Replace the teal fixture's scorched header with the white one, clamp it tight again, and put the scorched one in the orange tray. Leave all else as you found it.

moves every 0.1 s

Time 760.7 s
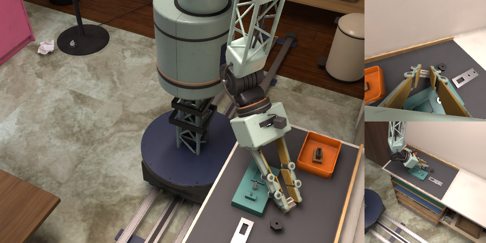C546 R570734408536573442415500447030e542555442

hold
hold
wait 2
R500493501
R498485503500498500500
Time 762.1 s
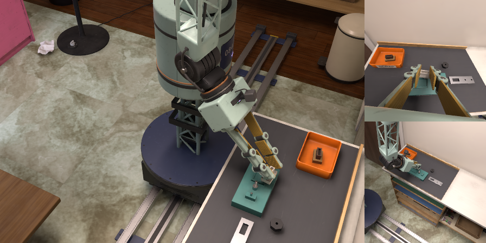C546 R559721424556573460443498418030e512542450

R487505516502486499500
R491506511501491500500
R496508506501495500500
R498508502
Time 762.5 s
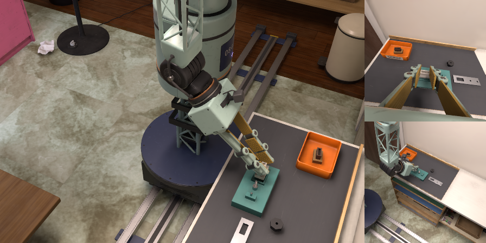C546 R555724429562572469456500410030e502545449

hold
hold
hold
R500501500
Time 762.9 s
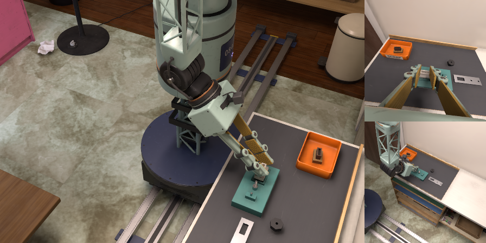C546 R555725429562572470456500410030e502546448

hold
hold
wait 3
R500501500
R500503500
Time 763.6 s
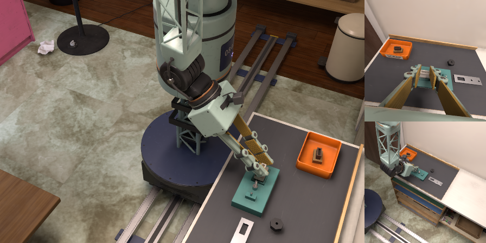C546 R555726429562572470456500410030e502546448

R500504500
R500504500
R500503500
R500502500
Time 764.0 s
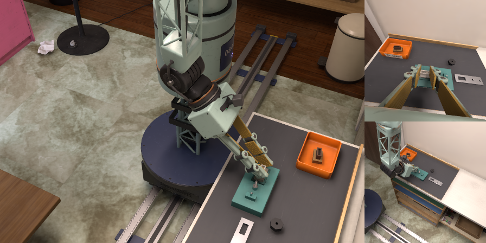C546 R555727429562572469456500410030e502548447

hold
hold
R500500500500500500516
hold
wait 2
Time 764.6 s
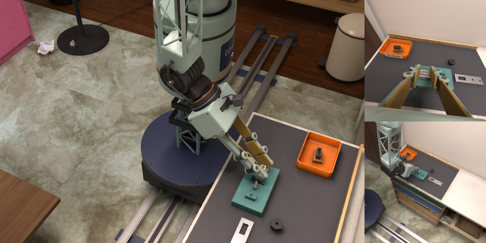C546 R555727429562572469456500410041e502548447

hold
hold
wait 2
R500494500
R500485499500501500500
